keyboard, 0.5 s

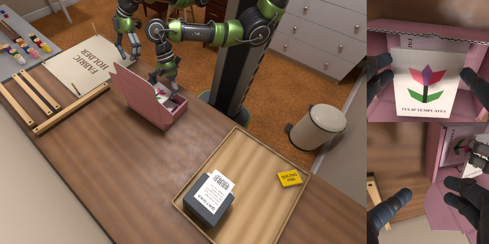R -218 513 644, 4 85 -52, 84 -31 -44, 39, tips 0 -28 145, 12 28 147, -12 27 147. L -80 595 538, -21 98 -2, 76 15 -63, 84, tips 0 50 145, 12 -51 146, -12 -50 146. Base. Camera 690, 1 84 54, 100 -1 0

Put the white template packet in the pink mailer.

L> a3 f49 s3 q1 l8 x14 thumb 0 9 0 index 0 -9 0 middle 0 -8 0
